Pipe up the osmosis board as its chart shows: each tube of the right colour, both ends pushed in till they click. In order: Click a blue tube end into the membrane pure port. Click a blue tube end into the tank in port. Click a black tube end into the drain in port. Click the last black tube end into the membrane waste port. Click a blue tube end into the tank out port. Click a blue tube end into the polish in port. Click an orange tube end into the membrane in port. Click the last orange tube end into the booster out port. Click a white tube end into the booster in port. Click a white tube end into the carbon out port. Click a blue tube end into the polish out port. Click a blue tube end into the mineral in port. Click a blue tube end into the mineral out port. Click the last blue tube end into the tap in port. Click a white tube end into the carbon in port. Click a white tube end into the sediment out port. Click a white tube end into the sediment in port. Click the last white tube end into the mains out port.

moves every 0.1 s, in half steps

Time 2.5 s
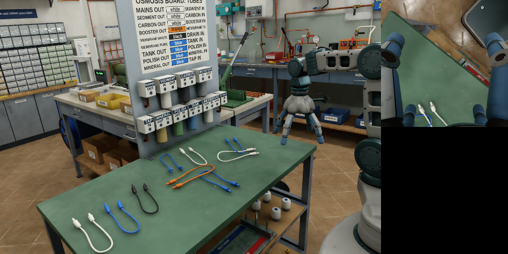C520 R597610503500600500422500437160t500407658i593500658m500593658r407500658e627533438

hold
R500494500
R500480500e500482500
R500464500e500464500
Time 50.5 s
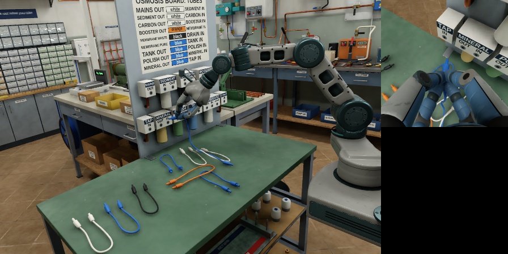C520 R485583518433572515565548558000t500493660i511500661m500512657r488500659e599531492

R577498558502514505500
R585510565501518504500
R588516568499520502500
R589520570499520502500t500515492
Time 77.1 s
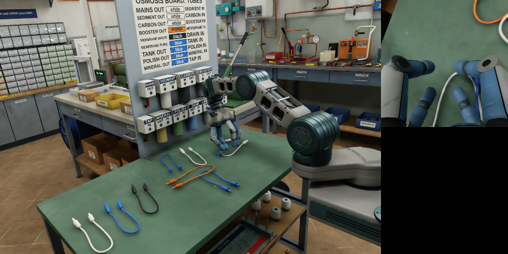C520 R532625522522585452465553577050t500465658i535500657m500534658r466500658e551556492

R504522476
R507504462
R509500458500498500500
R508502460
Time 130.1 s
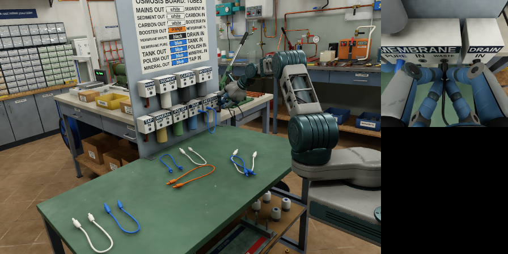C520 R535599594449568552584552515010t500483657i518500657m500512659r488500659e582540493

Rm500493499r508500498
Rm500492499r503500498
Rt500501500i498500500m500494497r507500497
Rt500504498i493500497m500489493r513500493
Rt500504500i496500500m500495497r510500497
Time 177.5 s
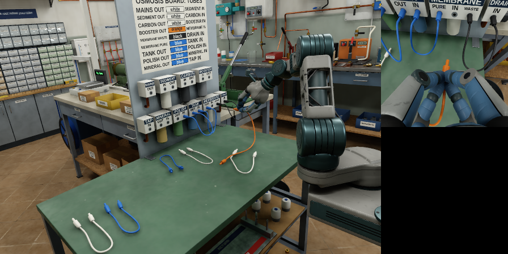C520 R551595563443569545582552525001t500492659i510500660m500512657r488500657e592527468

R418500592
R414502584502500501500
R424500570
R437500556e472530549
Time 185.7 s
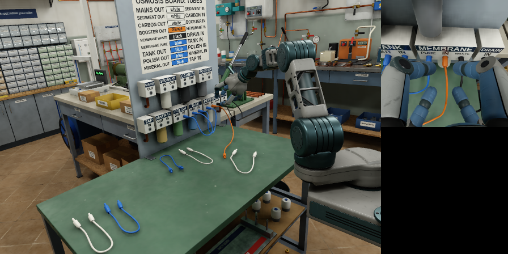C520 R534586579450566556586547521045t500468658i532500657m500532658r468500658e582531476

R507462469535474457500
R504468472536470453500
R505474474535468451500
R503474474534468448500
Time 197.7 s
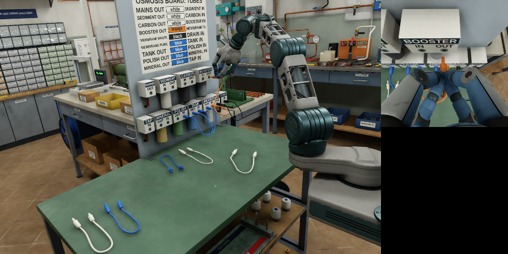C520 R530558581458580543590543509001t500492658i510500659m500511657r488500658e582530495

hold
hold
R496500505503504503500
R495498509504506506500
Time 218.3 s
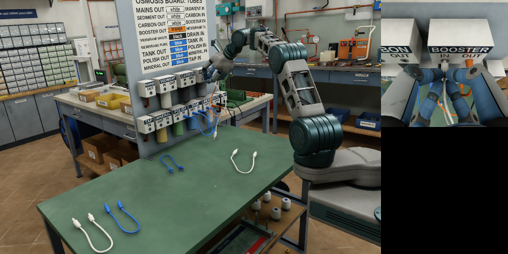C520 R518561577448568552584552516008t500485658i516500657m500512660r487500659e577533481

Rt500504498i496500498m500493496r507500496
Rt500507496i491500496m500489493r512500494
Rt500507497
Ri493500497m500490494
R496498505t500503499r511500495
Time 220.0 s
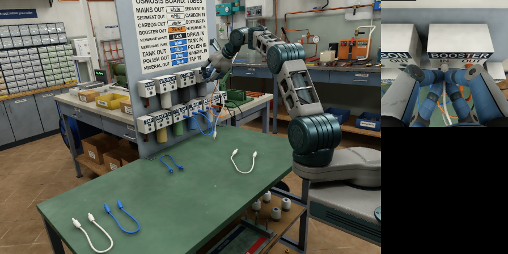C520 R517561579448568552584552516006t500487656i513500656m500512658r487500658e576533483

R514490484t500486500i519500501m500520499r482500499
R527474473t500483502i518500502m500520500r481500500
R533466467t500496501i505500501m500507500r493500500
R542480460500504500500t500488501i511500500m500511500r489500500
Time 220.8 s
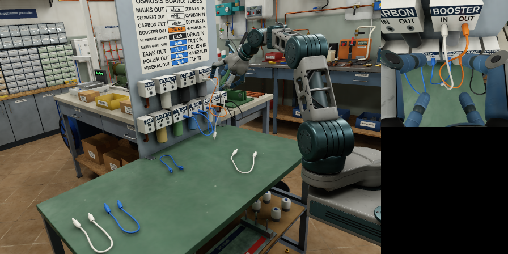C520 R533564561449569552584553511086t500447658i552500658m500552658r448500657e584527462

R546588442493502495500
R542596447493502495500t500499500
R538602452494500494500
R532604458495498492500
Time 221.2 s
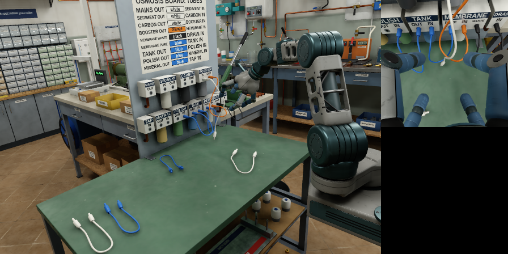C520 R542585550452572550586551509089t500446658i554500658m500554658r446500657e589525451

R523602466495498492500
R512592479498496493500
R503574492500494494500
R498542499
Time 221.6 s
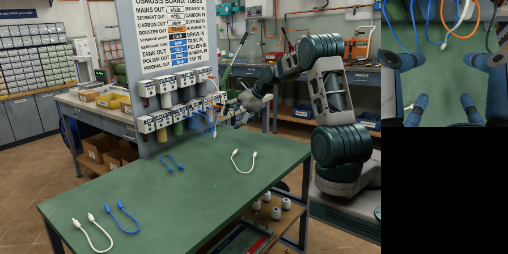C520 R544603546453575547587547512089t500446658i554500658m500554658r446500657e590526451

R499514502
R500500500
hold
R500500500501498498500t500506500i494500500m500494500r506500500
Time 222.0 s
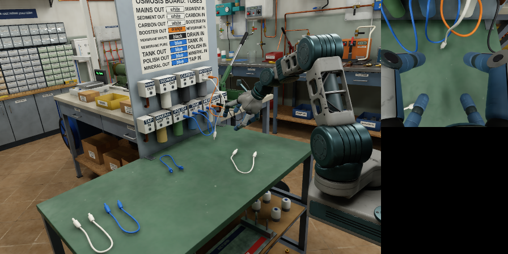C520 R544603546453575547588547512089t500446658i554500658m500554658r446500657e589527452

R503500497507488492500t500512500i488500500m500488500r512500500
R506502494514476484500t500512500i488500500m500488500r512500500e497492497
R506504494521464478500t500512500i488500500m500488500r512500500
R503506497527456473500t500512500i488500500m500487500r512500500
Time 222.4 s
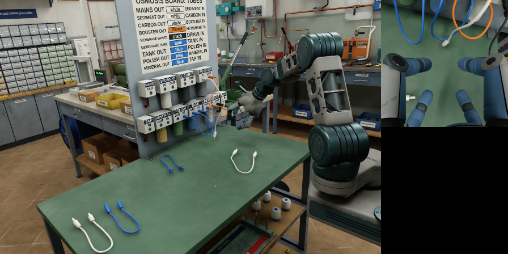C520 R545604545454575547588533534061t500461658i541500658m500541658r459500657e589526452

R501510498529450472500t500506500i493500500r511500500
R500510500530448470500t500505500i494500500m500494500r505500500e498502510
R499512504532448471500t500502499i498500499m500498499e498500512
R494512504532446471500t500506498i493500498m500494498r505500498e500506513
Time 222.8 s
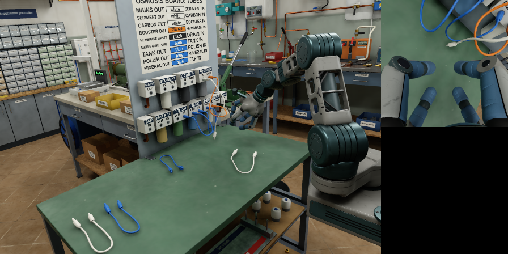C520 R545606545452575546572503570047t500467657i534500657m500533657r466500657e589526453

R494512504532446471500t500501500i499500500m500499500r501500500
R493512508532448471500t500502500i496500499m500495499r505500499
R493512508533448474500t500504499i492500498m500492498r508500498
R491512507533448474500t500499501i501500501m500501501r499500501e496504518
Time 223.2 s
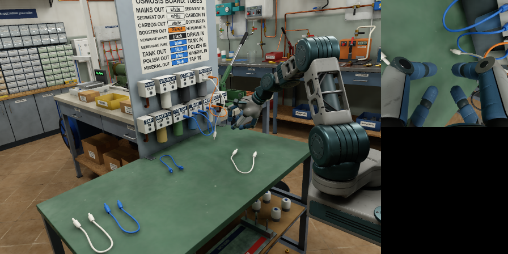C520 R543609547450574545538472588036t500471656i528500656m500527656r472500656e589528456

R492512510534448472500t500498501m500504501r497500501
R490512511534448472500
R490512511533448474500
R490512511535448474500
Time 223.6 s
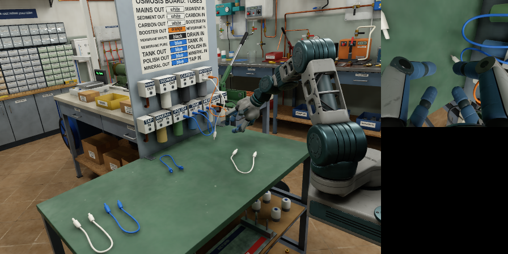C520 R541611549448574543496447585044t500468658i532500658m500532657r468500657e589530460

R488512515535448474500
R488512515537448475500
R488512517537450475500
R485512518537450475500
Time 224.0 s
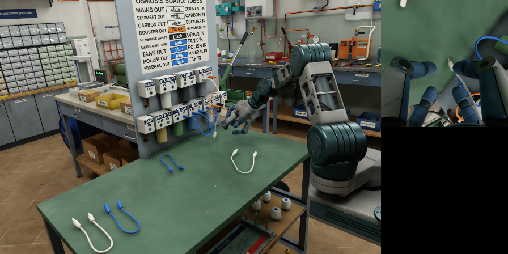C520 R538614552446572543456432559045t500468658i532500658m500532657r468500657e588533464

R482512521537450475500
R482510526536454477500e497526520
R483508524532462482500
R484504520526470486500
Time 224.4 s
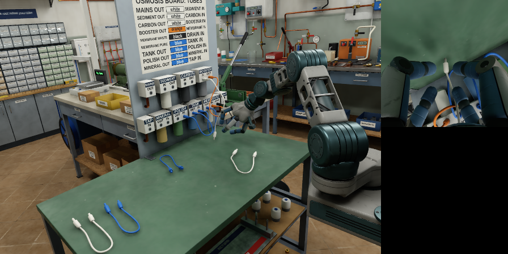C520 R534616557443571542432431524045t500468658i532500658m500532657r468500657e587538469

R491502514516484491500
hold
R500500500500500500500
hold
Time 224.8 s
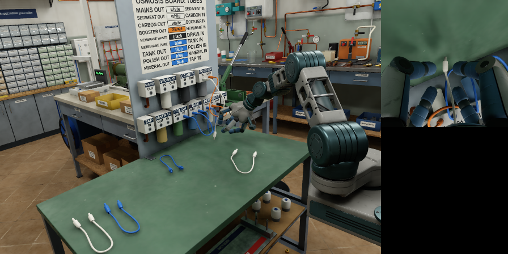C520 R534616558443570543429432518045t500468658i532500658m500532657r468500657e587539470

hold
R494514506501492503500t500506500i494500500m500495500r504500500
R488528515502486505500
R483534524504482506500r504500500
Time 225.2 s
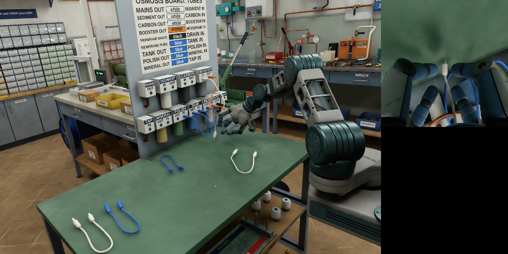C520 R532620560439569540429430513036t500473658i528500658m500528657r471500657e587542474

R481530523506480506500m500499500r501500500
R479526524506480506500t500504498i494500497m500495498r505500498
R477522530504484506500t500501500i499500500m500498500r502500500
R473514528501490504500
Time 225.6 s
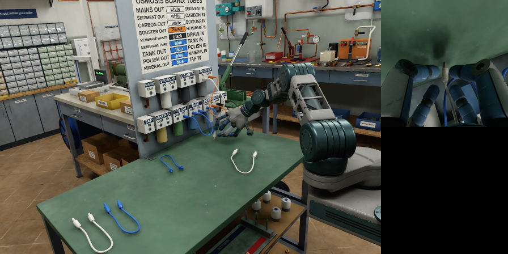C520 R527625566432565534431427501030t500476657i524500657m500525657r474500656e586550484

R475508523t500503501i498500501m500497501r502500501
R484502515t500505500i496500500r503500500
R492498510t500505500i495500500m500496500r504500500
R497496508t500505500i495500500m500495500r504500500
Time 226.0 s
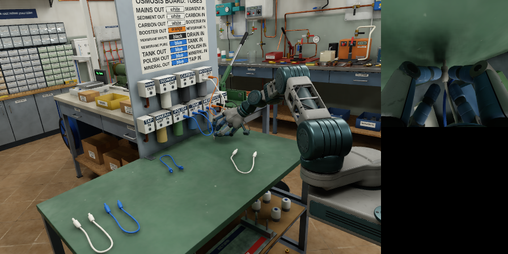C520 R523625569431565533432427501023t500480658i521500657m500522657r477500657e584552489

R499496504t500505500i495500500m500495500r504500500
R499496504t500505500i495500500m500495500r504500500
Rt500505500i495500500m500495500r504500500
R499498504t500505500i495500500m500495500r504500500
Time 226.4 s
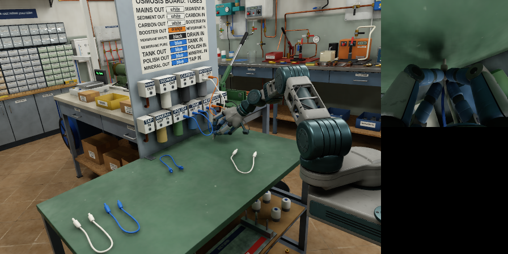C520 R523625570431565533432427501011t500486658i515500657m500517658r482500657e584552489

R499498502t500506500i495500500m500495500r504500500
Rt500506500i495500500m500494500r504500500
R500498500t500501499i495500500m500494499r505500500
Ri494500500m500493499r505500500
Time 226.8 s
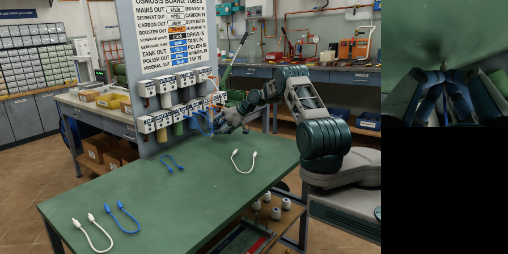C520 R523624570431565533432427501006t500489658i512500659m500514659r484500658e584552489

Rt500499499i493500499m500492498r506500499
R501494496i492500499m500491498r507500499
R501486492i491500498m500496498r508500499
R502478488t500503499i493500497m500492496r506500497
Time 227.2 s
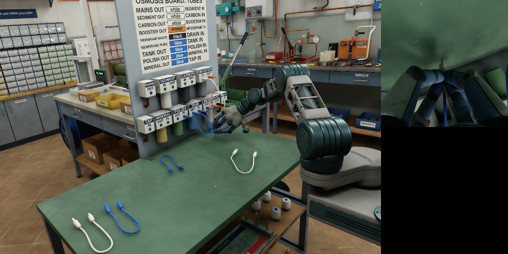C520 R523622569431565533432427501007t500488658i509500660m500514660r485500660e584551488

R504472484t500507497i489500493m500486493r511500494
R504466482t500510495i484500490m500481490r516500491
R502464482t500511494i482500489m500479489r518500490e505486474
R501466485e504488476
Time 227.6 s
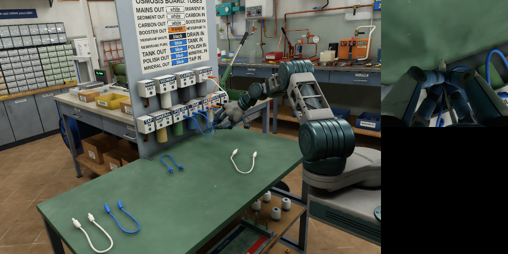C520 R524615565431565533432427501003t500490657i509500659m500513660r486500659e585547484

R502474488t500510495e503488486
hold
hold
hold
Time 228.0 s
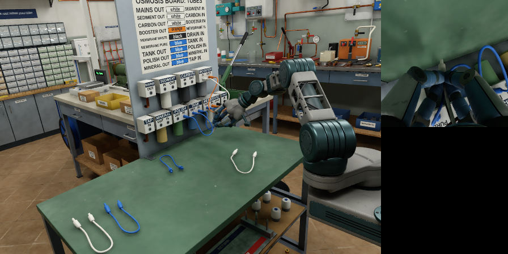C520 R524613564431565533432427501003t500490657i509500659m500512660r486500659e586546482

R500498500
hold
R511490487500502500500
R525476471499504497500
R543460445498506499500
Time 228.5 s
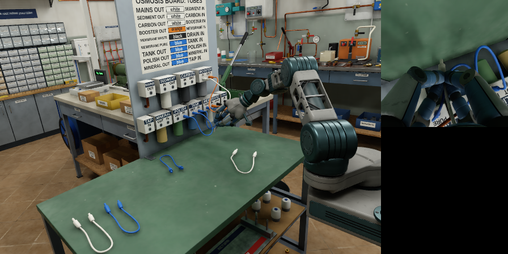C520 R526611561432565534431427502003t500490657i509500659m500512660r486500659e587543478

R554452428496510501500
R550450427484520503500e519432418
R536450434469534508500e505432427
R523454453460546515500t500507496i486500492m500485492r513500493
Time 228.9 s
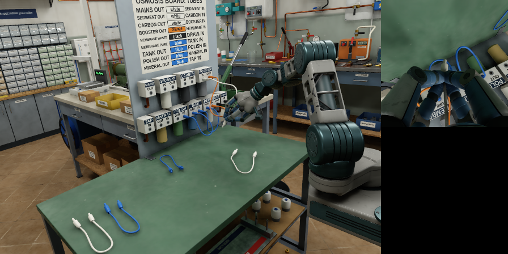C520 R536600547435567537436426520002t500490657i509500659m500511659r487500659e591530461

R514458467457552519500t500505498i488500494m500488494r510500495
R506458477456552520500
R499460485456552520500
R495460492458554521500t500507497i487500493m500486493r512500494
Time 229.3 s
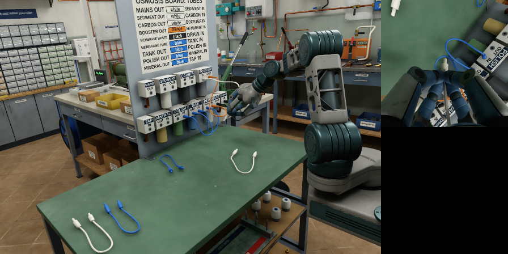C520 R538592541440569540462432562003t500489658i509500659m500512659r486500659e590524452

R492460493460554524500t500508496i485500492m500485492r514500493
R487460495461554524500t500509495i484500491m500483491r515500492
R485460501463554525500t500509495i483500490m500482490r516500491
R483460507465554528500t500510495i482500490m500481490r517500491
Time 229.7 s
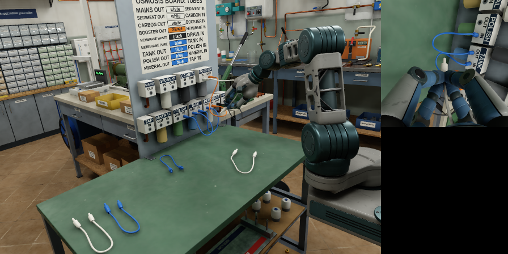C520 R536583540444571543503450587002t500490658i509500659m500511659r487500659e588521447

R480460510464556529500
R477460511466556530500
R474458512468554531500
R473460516467554533500
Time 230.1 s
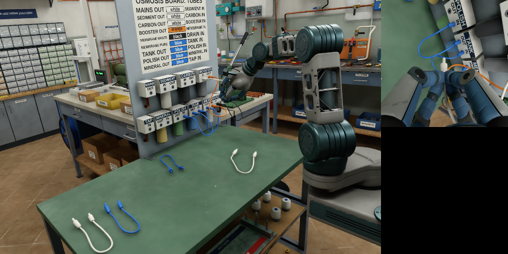C520 R531575543447571547547478586002t500490658i509500659m500511659r487500659e585520446

R472460520466554535500
R468460523468554535500
R466460524470552536500
R465462528472552537500
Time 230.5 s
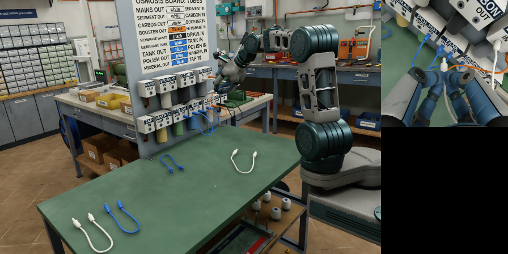C520 R525566547449569551578512562002t500490658i509500659m500511659r487500659e583520448

R463462531471552539500
R461464531471550539500
R461466533473548539500
R461476537478538530500
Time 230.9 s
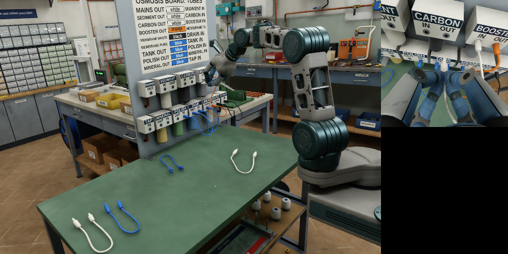C520 R517559554449566555586545525001t500490658i509500659m500511659r487500659e579521454

R460486541487522519500e476520542
R469496532495510509500
hold
hold
